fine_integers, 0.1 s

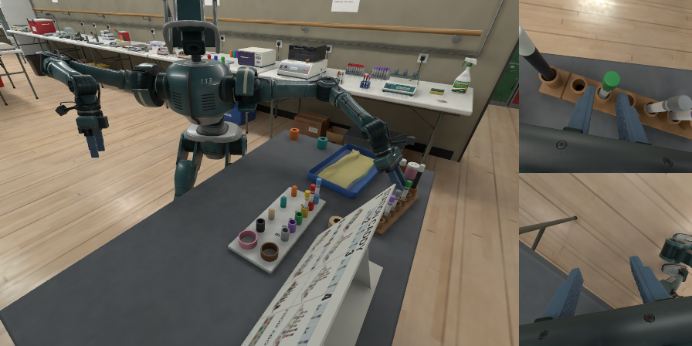R 428 -243 913, 18 0 -98, -92 -35 -17, 60. L 378 784 825, 37 52 -77, 81 -59 -1, 27. Base. Camera 1140 371 1333, -83 -8 -55, -10 99 1
42753,-24308,91335,-24891,17273,-2184,6015,37761,78384,82486,-23986,-12094,-8674,2731,0,0,0

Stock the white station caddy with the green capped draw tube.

42749,-24310,91336,-24890,17274,-2184,6015,38112,78832,81828,-23979,-12086,-8678,2731,0,0,-1
